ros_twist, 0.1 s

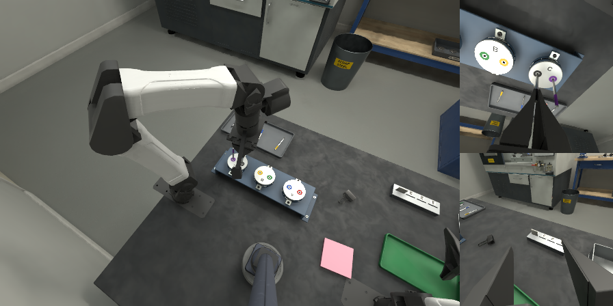R 283 -368 128, 80 53 -27, 58 -80 14, 75. L 218 179 111, 24 5 -97, -17 98 1, 4. Camera -99 36 633, 48 28 -83, 51 -86 0

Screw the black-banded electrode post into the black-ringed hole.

right_twist: {linear: {x: 0.000, y: 0.000, z: 0.000}, angular: {x: 0.00, y: 0.00, z: 0.00}}
right_gripper: {position: 0.075}
left_twist: {linear: {x: 0.000, y: 0.001, z: -0.001}, angular: {x: -0.01, y: 0.00, z: -1.94}}
left_gripper: {position: 0.001}
